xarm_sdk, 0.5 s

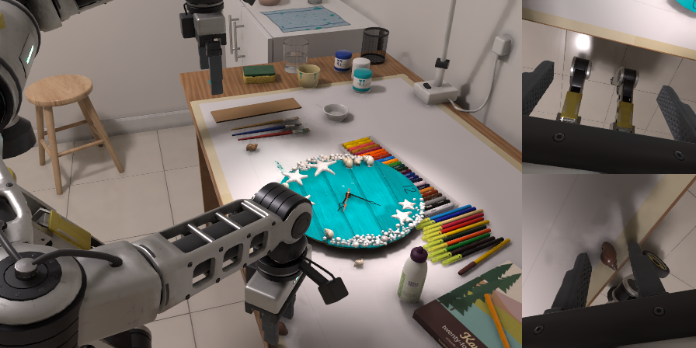R 413 -370 18, 0 0 -100, -69 -73 0, 40. L 402 38 238, 0 0 -100, 0 -100 0, 110. Camera 281 -778 589, 21 79 -58, 96 -26 -1
right.set_servo_cartesian([413.4, -369.8, 18.2, 179.9, -0.2, -43.3])
right.set_gripper_position(310)
left.set_servo_cartesian([402.0, 37.7, 238.1, 180.0, 0.0, 0.1])
left.set_gripper_position(850)

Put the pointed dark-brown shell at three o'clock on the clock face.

right.set_servo_cartesian([413.5, -369.6, 14.5, 179.9, -0.2, -43.2])
right.set_gripper_position(78)
left.set_servo_cartesian([401.9, 37.8, 238.1, 180.0, 0.0, 0.1])
